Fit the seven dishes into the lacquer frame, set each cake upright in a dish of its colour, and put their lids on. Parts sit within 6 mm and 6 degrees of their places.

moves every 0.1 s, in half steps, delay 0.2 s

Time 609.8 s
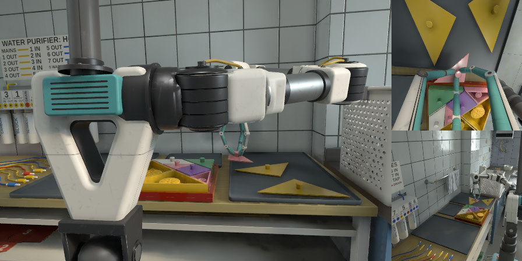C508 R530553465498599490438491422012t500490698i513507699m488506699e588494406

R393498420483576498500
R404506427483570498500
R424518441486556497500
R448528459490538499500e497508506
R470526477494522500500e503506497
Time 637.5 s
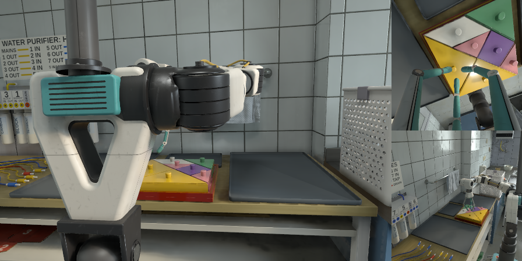C508 R459545469502600495548495413028t500479699i517510699m482510699e544486451

R518472493
hold
hold
R499496499
hold
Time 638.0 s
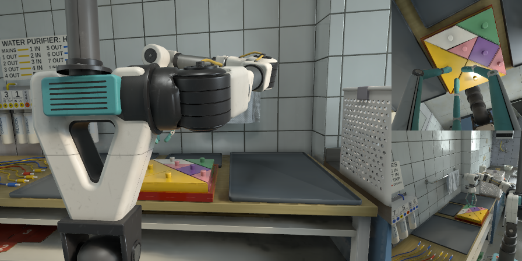C508 R465538468500600500549500413028t500479699i517510699m482510699e549483448

hold
hold
hold
hold
hold
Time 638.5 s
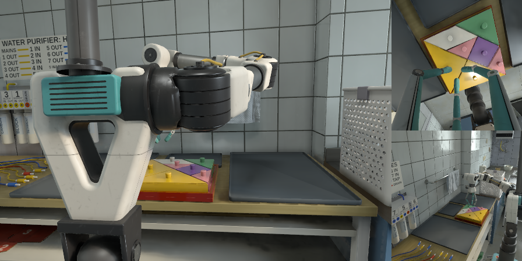C508 R465538468500600500549500413028t500479699i517510699m482510699e549483448

hold
hold
hold
hold
hold
